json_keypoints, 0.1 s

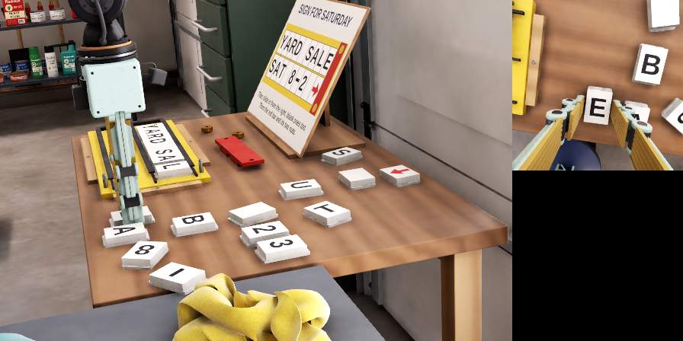R 652 -112 30, 0 0 -100, 3 -100 0, 52. Camera 587 -1341 456, 21 93 -30, 96 -25 -9
{"arm": {"points": [651.8, -111.9, 149.7, 650.8, -76.3, 29.6, 653.0, -148.1, 29.8]}}

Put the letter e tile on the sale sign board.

{"arm": {"points": [651.9, -112.0, 149.8, 651.1, -85.4, 29.7, 652.8, -139.1, 29.8]}}
